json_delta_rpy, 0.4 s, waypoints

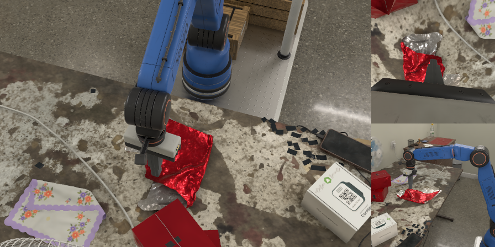R 996 -13 794, 1 2 -100, -7 -100 -2, 0. Camera 1545 245 1914, -53 -17 -83, -30 95 0

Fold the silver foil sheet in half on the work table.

{"arm": {"position": {"x": 0.3, "y": 7.0, "z": -35.6}, "rotation": {"roll": -0.1, "pitch": -0.2, "yaw": 0.0}}}
